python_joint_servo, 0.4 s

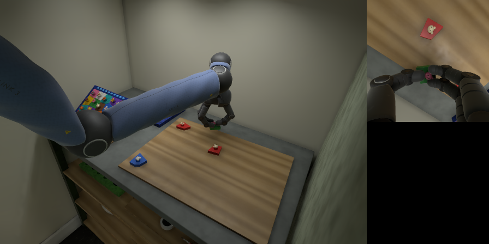R joints 27 9 42 77 -45 -107 -101, 749 -634 67, 0 -1 -100, -22 97 -1, 4, tips 0 -17 158, 15 10 160, -15 10 159. Torso joints 924. Base. Camera -20 -671 563, 82 18 -54, 23 -97 2
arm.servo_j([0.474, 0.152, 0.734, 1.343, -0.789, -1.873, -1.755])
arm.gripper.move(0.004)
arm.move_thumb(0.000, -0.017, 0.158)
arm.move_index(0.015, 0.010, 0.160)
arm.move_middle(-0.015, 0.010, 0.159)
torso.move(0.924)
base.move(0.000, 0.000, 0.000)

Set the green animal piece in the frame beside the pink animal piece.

arm.servo_j([0.410, 0.110, 0.543, 1.432, -0.447, -1.860, -1.173])
arm.gripper.move(0.000)
arm.move_thumb(0.000, -0.014, 0.157)
arm.move_index(0.015, 0.007, 0.159)
arm.move_middle(-0.015, 0.009, 0.158)
